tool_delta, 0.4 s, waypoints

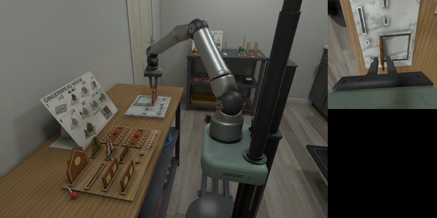R -78 484 1246, 0 100 -1, -98 0 19, 23. Base. Camera 620, -1 47 89, 100 2 0

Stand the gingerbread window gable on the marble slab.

R551511428500500500511 B500500500
